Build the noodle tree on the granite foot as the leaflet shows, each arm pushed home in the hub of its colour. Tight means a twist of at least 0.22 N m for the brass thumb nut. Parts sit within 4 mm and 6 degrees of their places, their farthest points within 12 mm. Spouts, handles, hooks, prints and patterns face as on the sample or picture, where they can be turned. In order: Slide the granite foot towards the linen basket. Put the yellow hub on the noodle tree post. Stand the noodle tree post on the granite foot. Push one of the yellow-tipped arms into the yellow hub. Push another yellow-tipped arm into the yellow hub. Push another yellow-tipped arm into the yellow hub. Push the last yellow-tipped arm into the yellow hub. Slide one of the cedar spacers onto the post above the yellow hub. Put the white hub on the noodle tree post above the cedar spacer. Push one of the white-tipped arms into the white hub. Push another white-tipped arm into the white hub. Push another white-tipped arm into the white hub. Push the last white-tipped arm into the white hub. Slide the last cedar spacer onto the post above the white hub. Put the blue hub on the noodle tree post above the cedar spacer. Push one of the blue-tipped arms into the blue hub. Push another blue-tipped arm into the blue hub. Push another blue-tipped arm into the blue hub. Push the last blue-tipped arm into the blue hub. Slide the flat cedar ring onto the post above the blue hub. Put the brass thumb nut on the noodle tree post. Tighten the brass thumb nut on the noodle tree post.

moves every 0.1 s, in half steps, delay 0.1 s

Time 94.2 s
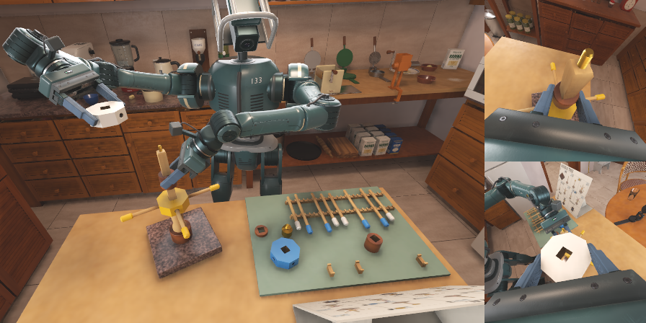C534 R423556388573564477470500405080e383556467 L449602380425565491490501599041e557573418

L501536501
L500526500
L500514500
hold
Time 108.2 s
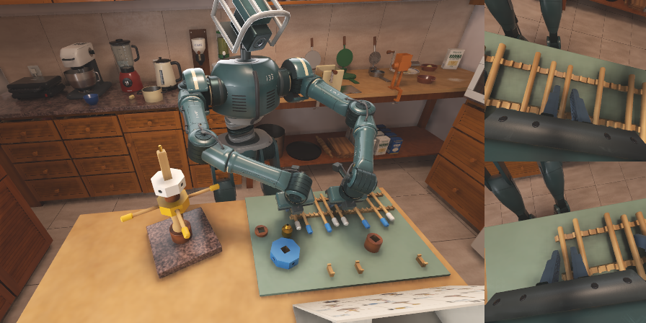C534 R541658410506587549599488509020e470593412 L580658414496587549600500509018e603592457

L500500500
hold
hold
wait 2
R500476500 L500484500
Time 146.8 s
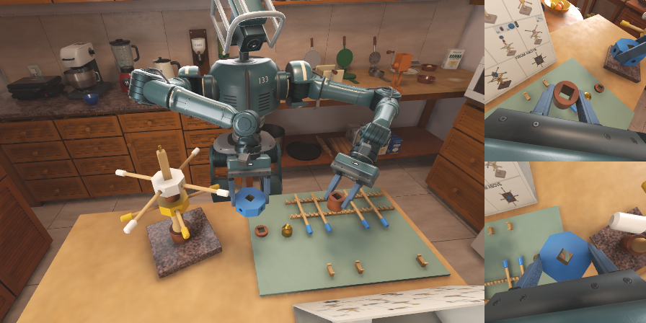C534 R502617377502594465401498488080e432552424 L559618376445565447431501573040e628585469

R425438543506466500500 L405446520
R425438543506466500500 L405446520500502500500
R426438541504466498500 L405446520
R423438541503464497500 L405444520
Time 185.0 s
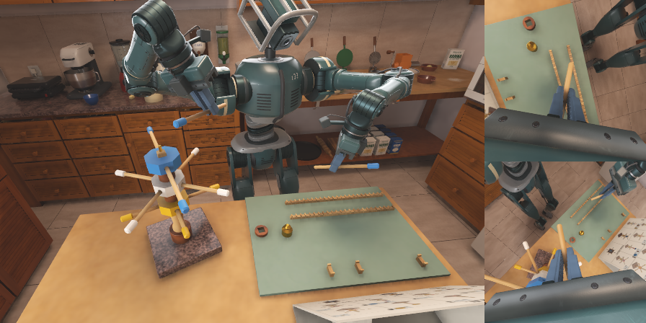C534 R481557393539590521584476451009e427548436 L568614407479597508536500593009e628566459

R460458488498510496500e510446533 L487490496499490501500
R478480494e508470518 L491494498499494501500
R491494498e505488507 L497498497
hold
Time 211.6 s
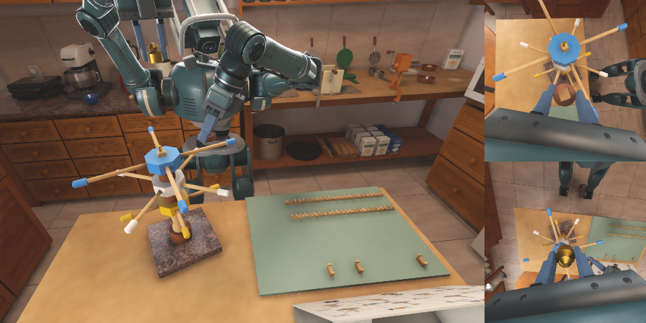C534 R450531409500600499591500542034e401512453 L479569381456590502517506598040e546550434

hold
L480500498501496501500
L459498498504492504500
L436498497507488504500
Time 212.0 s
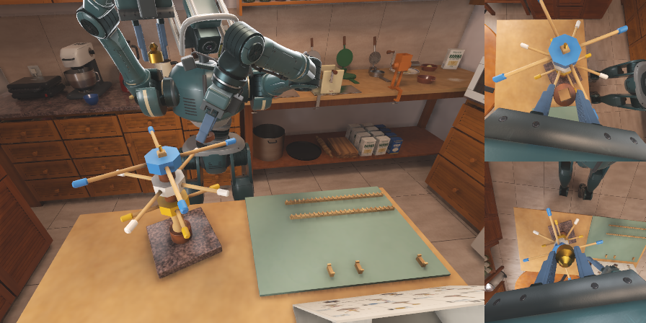C534 R450531409500600499591500542034e401512453 L477569381455589502515505599040e545550434

L429498496506486505500
L436498497506486505500
L454498497504490504500
L477500498
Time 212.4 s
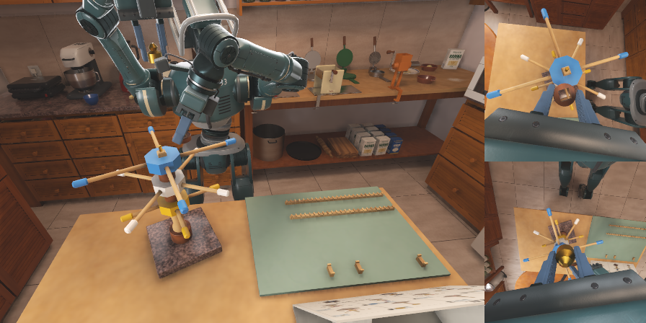C534 R450531409500600499591500542034e401512453 L463568380452588502505501600040e536549432

L493500499501498501500
hold
hold
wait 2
L480500501
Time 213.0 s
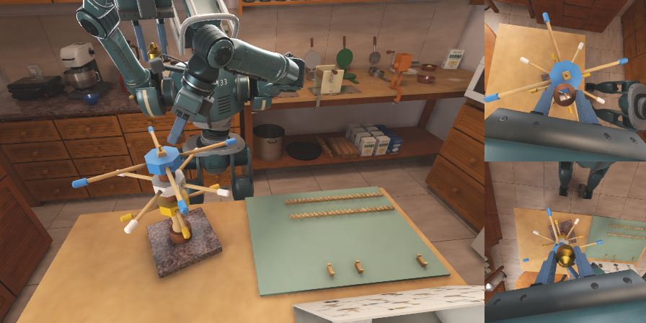C534 R450531409500600499591500542034e401512453 L462568380451587502504500600040e533549432

L458500502
L444506503
L448514502
L467520500
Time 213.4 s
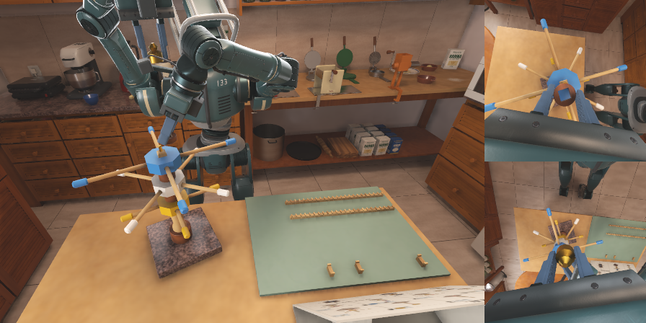C534 R450531409500600499591500542034e401512453 L453569380451587502504500600040e526549431

L490522499
L500524500
L501524501
L500520500
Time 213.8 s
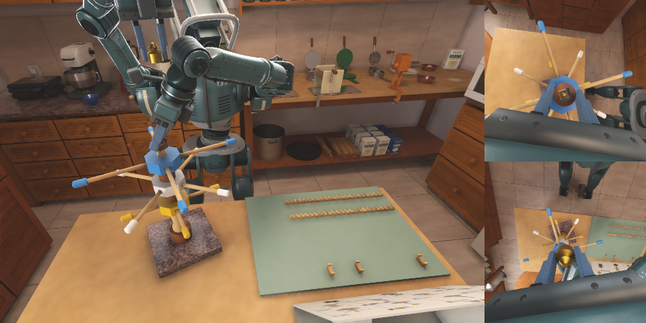C534 R450531409500600499591500542034e401512453 L450573380451587502504500600040e526551430

L500518500
L500518500
L500516500
hold
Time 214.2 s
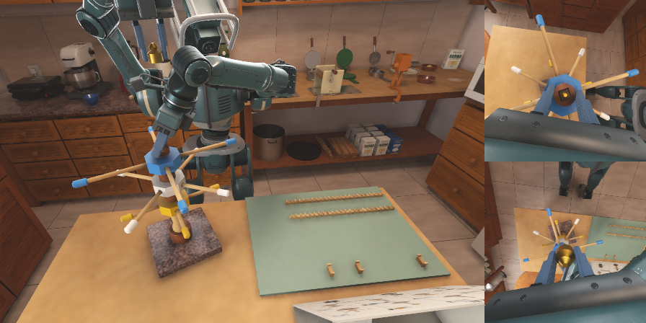C534 R450531409500600499591500542034e401512453 L450578380451587502504500600040e528553429

hold
hold
L500500500500500500518
hold
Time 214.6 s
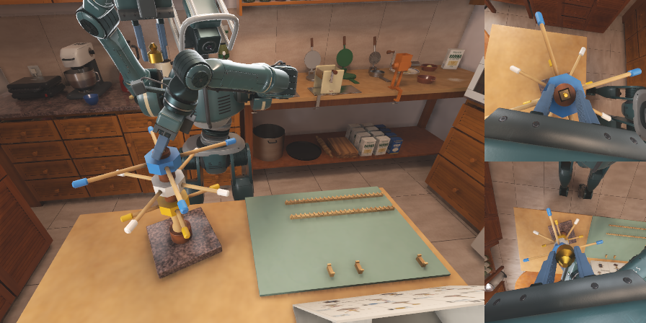C534 R450531409500600499591500542034e401512453 L450579380451587502504500600040e528553429

hold
hold
hold
hold
R490504494 L504492501
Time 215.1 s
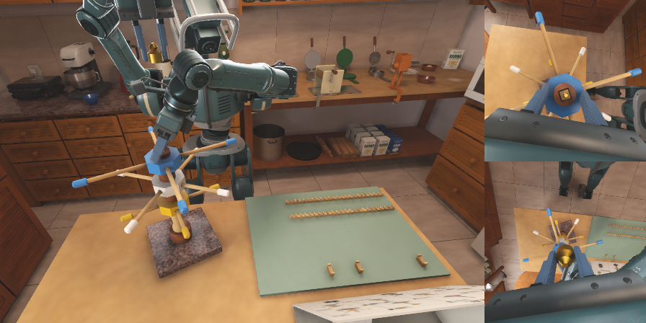C534 R450531409500600499591500542034e401512453 L450579380451587502504500600058e528553429

R472512483 L513478501
R447524469 L523460499
R428532455 L533446500
R422542444500502500500e450522484 L547448507
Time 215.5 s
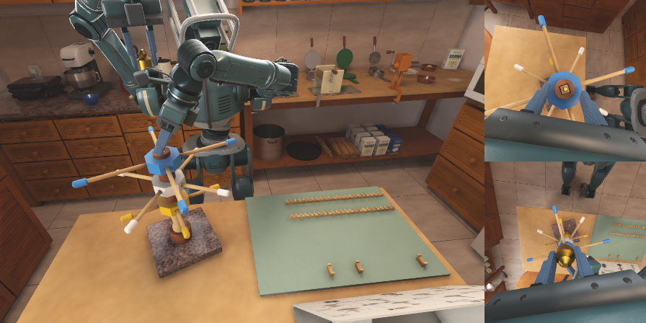C534 R442534404500600499591500542034e397514452 L454573380451587502504500600058e529552430

R426554436e455524481 L565460520
R452564433e472526475 L576478532
R486574431e495530463 L577490539
R523576438499502501500e519528458 L577500539
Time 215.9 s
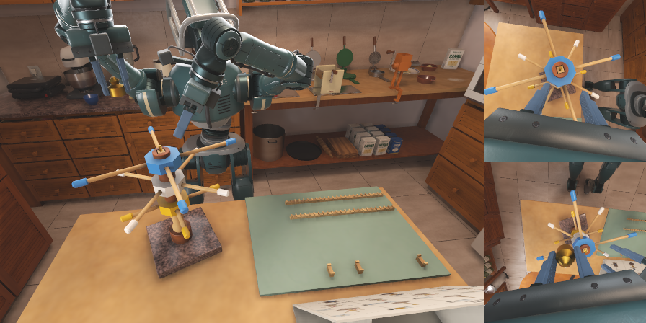C534 R429547390500600499591500541034e388519447 L467566385451587501504500600058e539548433

R555574447e539524457 L579502541
R577566459e554522460 L576500541
R586558467e563522462 L572500540e567504536
R576546474e558520471 L558500531
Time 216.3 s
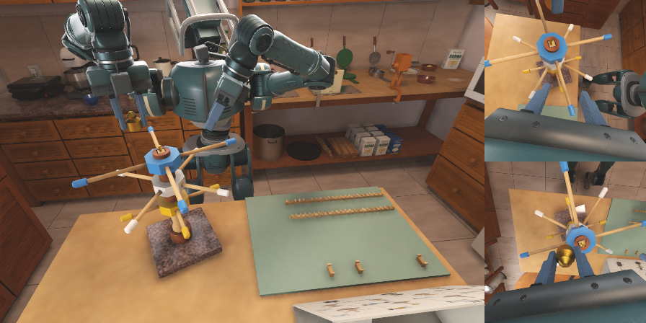C534 R444563379500600499592501540034e398526436 L485566395451587501504500600058e560550441

R560534481 L541500523
R536522489 L524500516
R515508495 L510500506
hold
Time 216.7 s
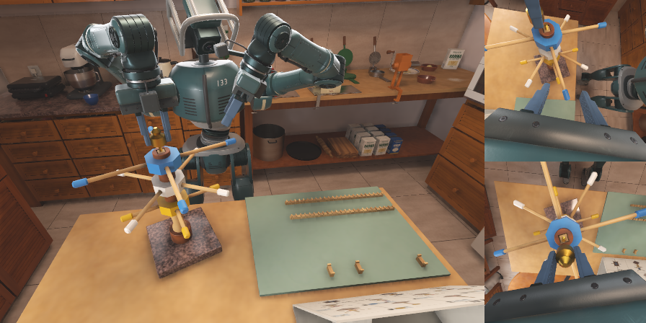C534 R452569376500600499592501540034e405528433 L491566398451587502504500600058e565551444

hold
hold
R493502517
R488504532501500499500e456498507
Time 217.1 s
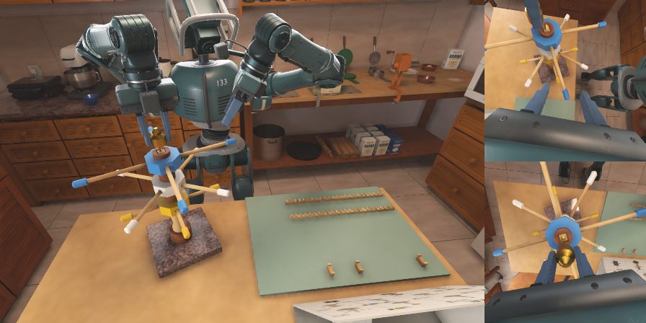C534 R452569376500600499592501540034e405528433 L491566398451587502504500600058e566551444

R487508526
R492512512
R500514503
R501512501
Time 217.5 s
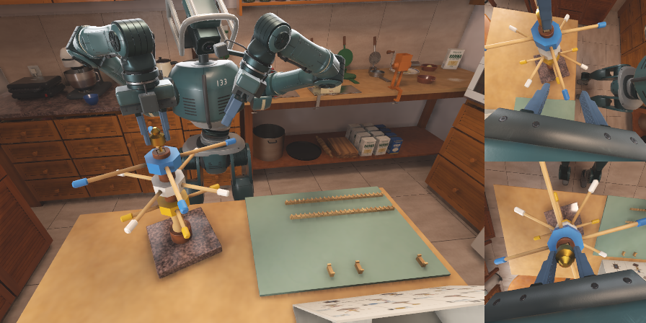C534 R450571381501600499592500540034e398528434 L491566398451587502504500600058e566551444

R500512500
R500512500
R500514500
R500512500
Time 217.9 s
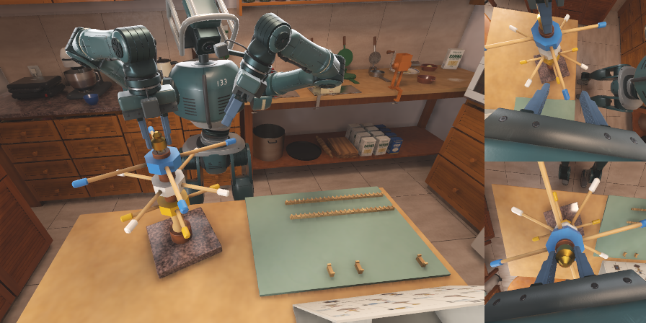C534 R450574381501600499592500540034e398529434 L491566398451587502504500600058e566551444

hold
hold
hold
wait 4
R501498501499528499500
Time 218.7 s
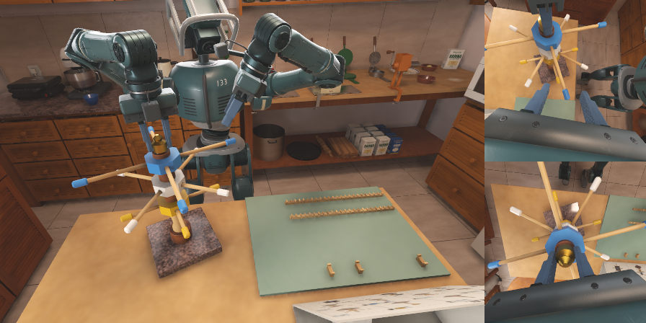C534 R450575381500600499592500540034e397529433 L491566398451587502504500600058e565551444

R501498501496558499500
R501498501497586500500e509480516
R500498500499602499500
R500498500500610500500e509492508
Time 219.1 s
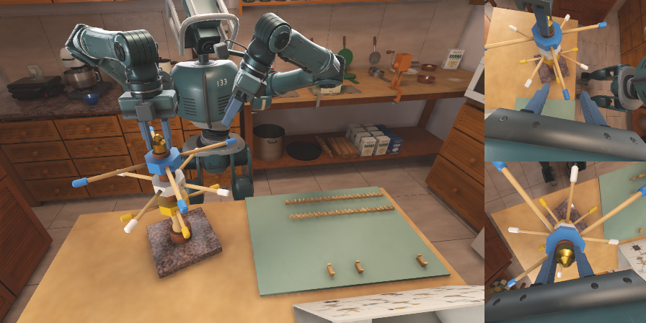C534 R450575381500600498599500484034e399526436 L491566398451587502504500600058e566551444

R500498500500612500500e504500498
R500498500500614500500
R500498500500614500500e506498500
R500496500500612500500
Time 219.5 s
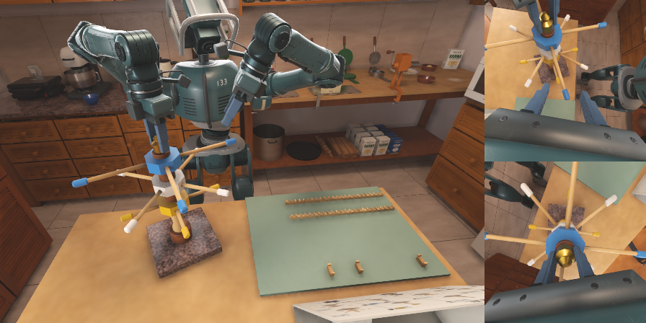C534 R450575381499600498565499424034e400526436 L491566398451587502504500600058e566551444

R500496500500614500500e503504497
R500496500500614500500
R500496500500612500500e501504496
R501496501500612500500
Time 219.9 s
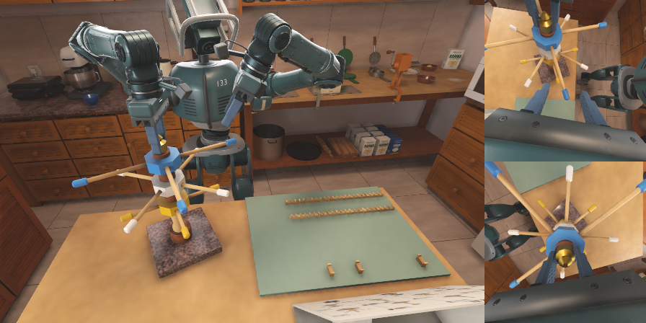C534 R451575381499600500478499402034e400526436 L491566398451587502504500600058e565551444

R499496501500612500500e501500499
R499496501501614501500e500502497
R499496501501614501500
R500496503500614500500e497502497
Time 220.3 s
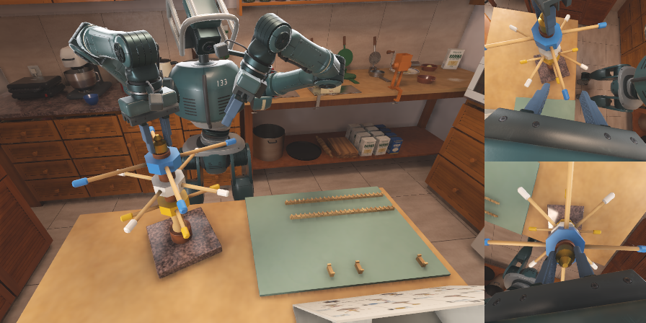C534 R450575381499600501420500441034e400526435 L491566398451587502504500600058e565551444

R500496503500614500500
R500496500500612500500e496502499
R500496500500614500500e496504496
R501496501500614500500
